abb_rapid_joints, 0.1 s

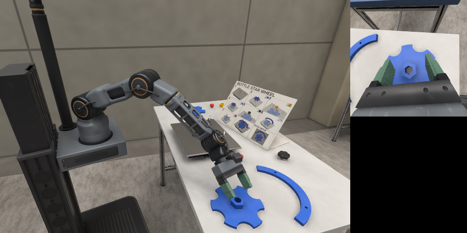R joints 46 60 72 -84 30 -69, 462 -551 88, 7 -78 -62, -100 -8 0, 72. Torso joints 535. Base. Camera 38 -907 607, 40 81 -42, 90 -45 0
MoveAbsJ [46.1,60.0,72.4,-84.5,29.7,-69.4], vmax, fine, tool0;
g_MoveTo 72.0;
Set_torso [535.0];
Set_base [0.0,0.0,0.0];

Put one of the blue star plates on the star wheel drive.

MoveAbsJ [45.7,62.4,70.6,-85.2,30.0,-68.3], vmax, fine, tool0;
